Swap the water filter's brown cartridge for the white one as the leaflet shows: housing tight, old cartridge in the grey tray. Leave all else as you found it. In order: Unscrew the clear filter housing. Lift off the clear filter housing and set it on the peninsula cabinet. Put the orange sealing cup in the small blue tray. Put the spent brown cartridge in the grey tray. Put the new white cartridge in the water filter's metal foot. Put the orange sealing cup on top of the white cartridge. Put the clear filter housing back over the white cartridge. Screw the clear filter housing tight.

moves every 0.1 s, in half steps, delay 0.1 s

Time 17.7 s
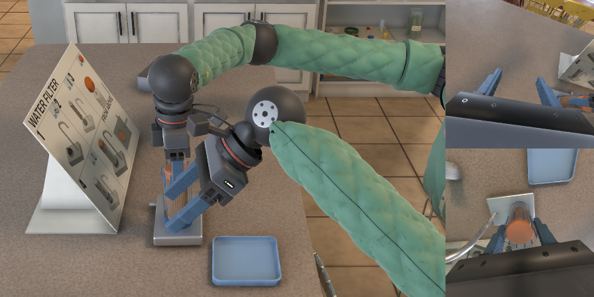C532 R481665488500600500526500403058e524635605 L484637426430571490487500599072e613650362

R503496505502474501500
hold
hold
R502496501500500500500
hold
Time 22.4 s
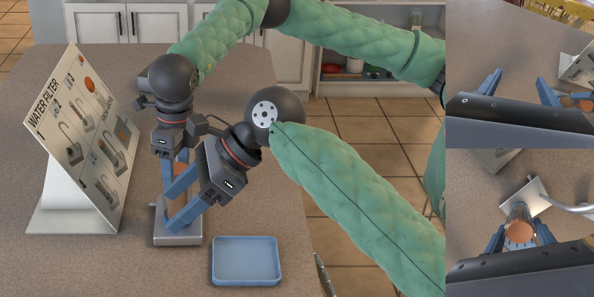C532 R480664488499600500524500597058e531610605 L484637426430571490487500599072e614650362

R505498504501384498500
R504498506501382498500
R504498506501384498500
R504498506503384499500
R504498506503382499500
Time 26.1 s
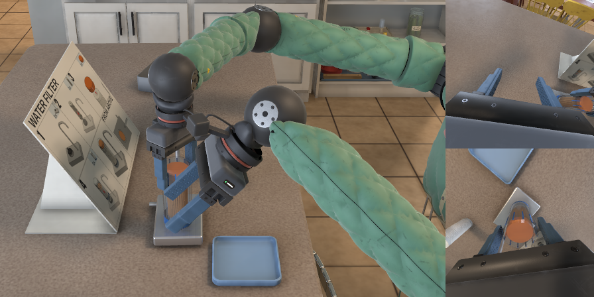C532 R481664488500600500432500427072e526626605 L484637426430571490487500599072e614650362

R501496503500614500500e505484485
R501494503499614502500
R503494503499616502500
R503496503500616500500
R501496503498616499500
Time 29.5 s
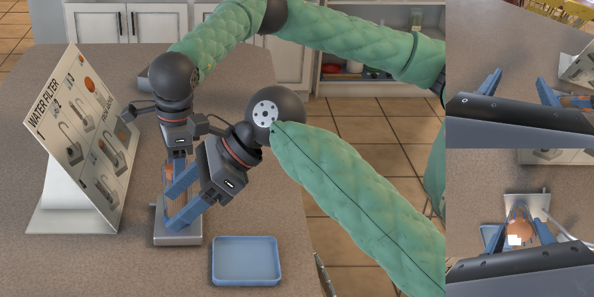C532 R480663487499600500463500593058e529614605 L484637426430571490487500599072e614650362

R503500503501384498500
R503500503501384498500e492530480
R503500503503382499500
R503500503502384501500
R503500503502382501500
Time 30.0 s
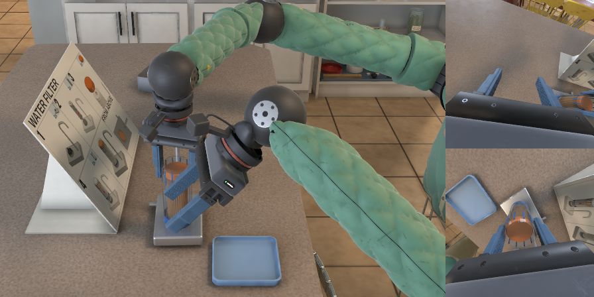C532 R480663487500600500401500515058e528620606 L484637426430571490487500599072e614650362

R503500503502380501500
R503500503500382500500
R503500503500382500500
R503500503500382500500
R503500503500384500500
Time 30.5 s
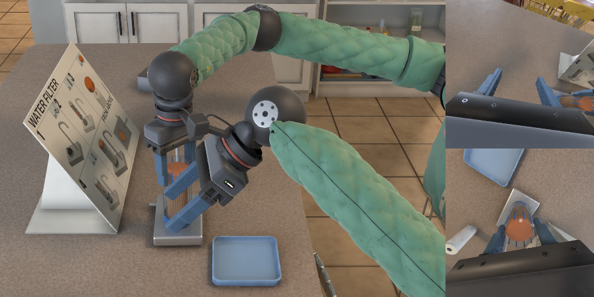C532 R480663487500600500437500422058e526625605 L484637426430571490487500599072e614650362

R503500503500380500500
R503500503500382500500
R503500503500390500500
R503500503500414500500
R503500503500446500514
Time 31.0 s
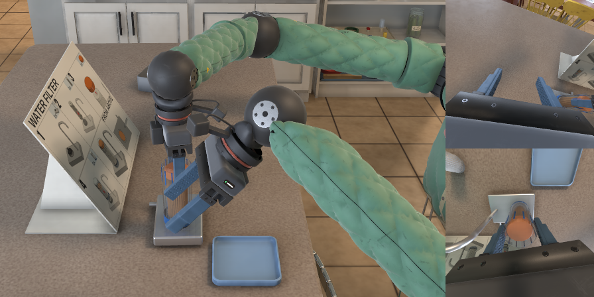C532 R480663488500600500533500405058e525630605 L484637426430571490487500599072e614650362

R503500503500470500500
hold
hold
hold
hold
R504498501500546500500e509460486
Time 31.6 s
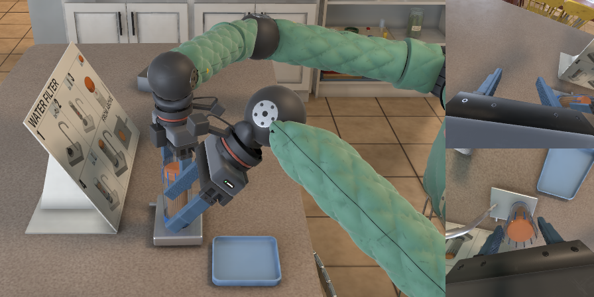C532 R480663488500600500549500413072e525631605 L484637426430571490487500599072e614650362

R503498503500592500500
R503492505499614502500
R503496503500616500500e503490484
R501496503500616500500
R499498502500614500500
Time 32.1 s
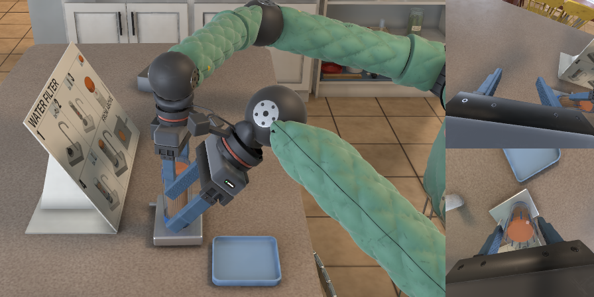C532 R481663488500600501467501405072e527622605 L484637426430571490487500599072e614650362

R501496503499614502500
R504496501499616502500e506484483
R504496501500616500500
R503496503498616499500
R501496503499616502500
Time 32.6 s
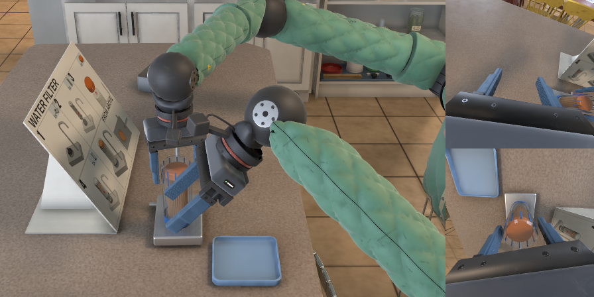C532 R481663488500600501402500480072e529616605 L484637426430571490487500599072e614650362

R501498503499616502500e506482481
R504496501500614500500
R503496503500614500500
R501496503500616500500
R501496503499616502500e510478478
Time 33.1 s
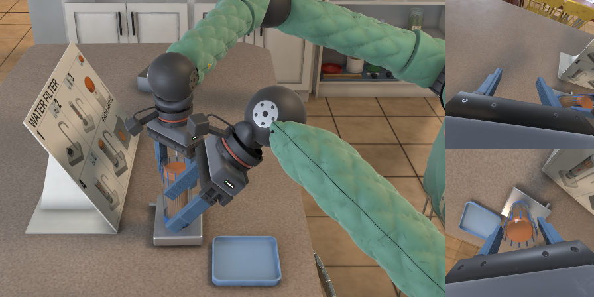C532 R481664488500600501433500575072e531609605 L484637426430571490487500599072e614650362

R501496503499616502500
R503494503500612500500
R503496503498616499500
R501496503500614500500
R501496503500614500500e514474471
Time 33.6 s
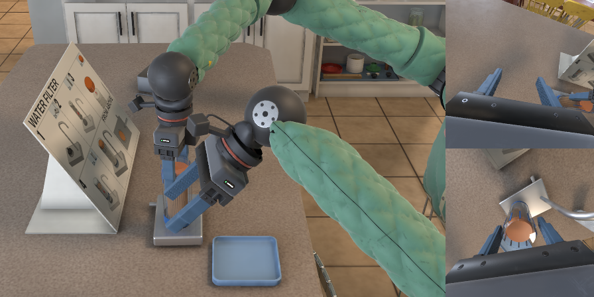C532 R481663488500600500532500595072e535601603 L484637426430571490487500599072e614650362

R503496503500610500500
R504496501499584502500e501500477
R504498501500552500500
R501500503500526500500
hold
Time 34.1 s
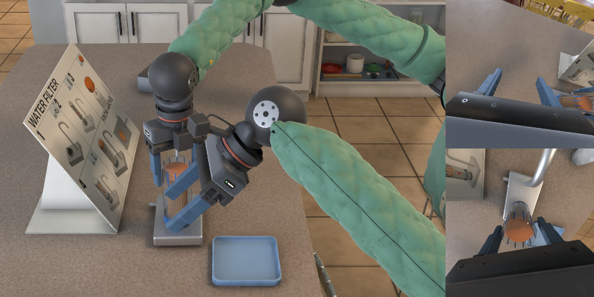C532 R481664488500600500588500548072e538595601 L484637426430571490487500599072e613650362

hold
R503496503500498500460
R503496503500500500460
R503496503500500500460
R503498503500500500490
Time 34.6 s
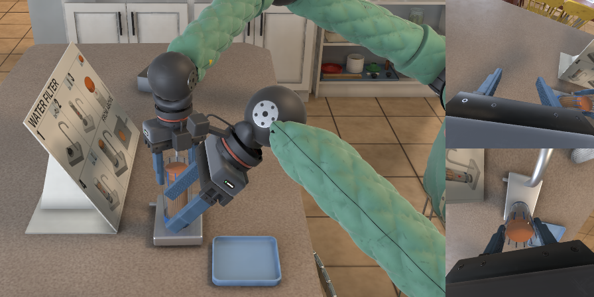C532 R480664488500600500588500547058e538594601 L484637426430571490487500599072e613650362

R503496503500500500490
R503496503500500500490
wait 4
R503496503500454500500
R503496503500408500500
R503496503500388500500
R503496503500386500500
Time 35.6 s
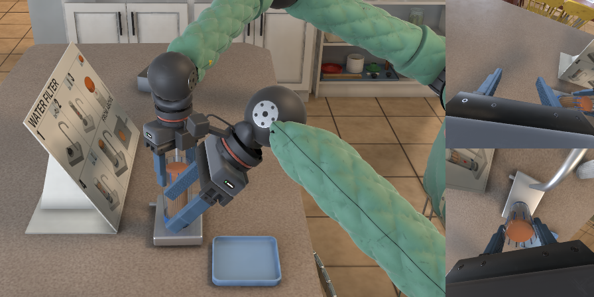C532 R480663488500600500570500572058e537597602 L484637426430571490487500599072e613650362

R503496503500388500500
R505496504501384498500
R505496504501386498500
R505496504501386498500e484542486
R505496504501386498500
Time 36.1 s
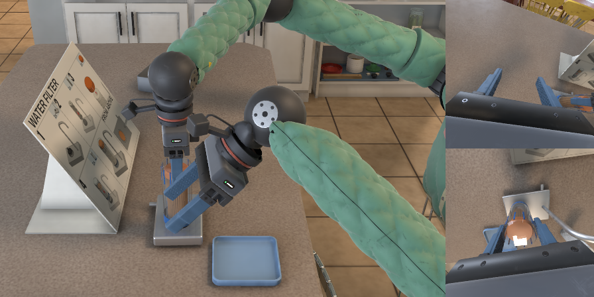C532 R480663487499600500475500597058e532607605 L484637426430571490487500599072e614650362

R505496504501388498500
R505496504501388498500
R505496504501386498500
R505496504503386499500e490534480
R503496503502388501500
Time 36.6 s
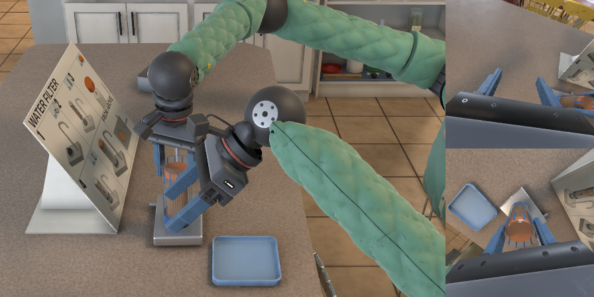C532 R480663487500600500404500530058e529614606 L484637426430571490487500599072e614650362

R503496503502388501500
R503496505500386500500
R503496505500388500500
R503496503500388500500e494526481
R503496503500390500500
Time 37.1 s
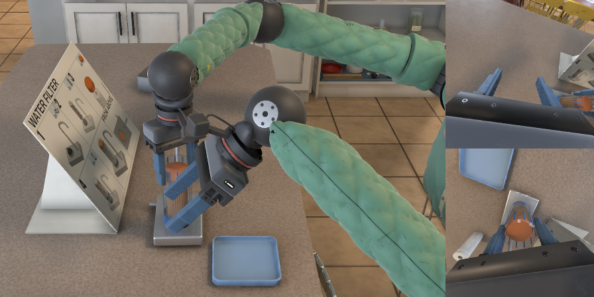C532 R480663487500600500426500433058e528620606 L484637426430571490487500599072e614650362

R503496503500388500500
R503496503500388500500
R503494503500390500500
R503492503500388500500
R503492503500392500500
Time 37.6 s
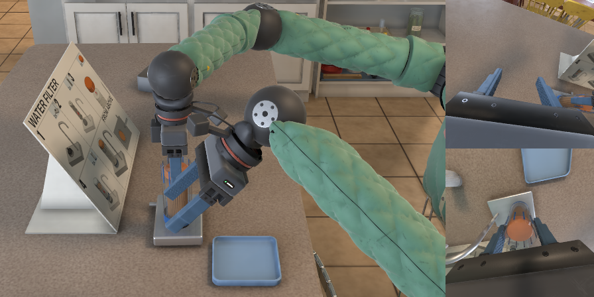C532 R480663488500600500517500402058e526625605 L484637426430571490487500599072e613650362

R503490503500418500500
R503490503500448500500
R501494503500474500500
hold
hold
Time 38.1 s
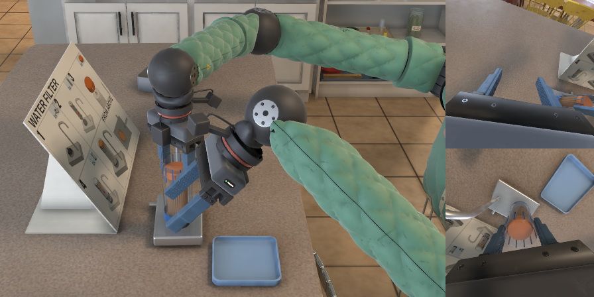C532 R481662488500600500573500431058e526628605 L484637426430571490487500599072e613650362

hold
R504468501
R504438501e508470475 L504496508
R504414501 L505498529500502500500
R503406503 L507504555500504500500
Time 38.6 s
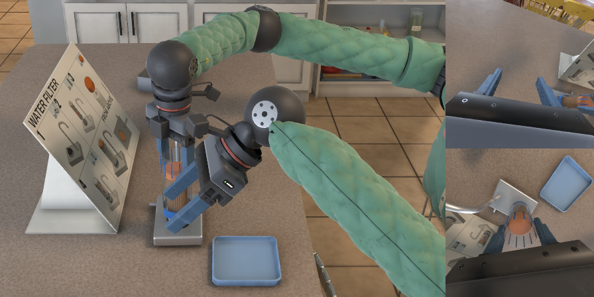C532 R480656488500600500573500431059e527624604 L484637426430571490487500599072e613650362

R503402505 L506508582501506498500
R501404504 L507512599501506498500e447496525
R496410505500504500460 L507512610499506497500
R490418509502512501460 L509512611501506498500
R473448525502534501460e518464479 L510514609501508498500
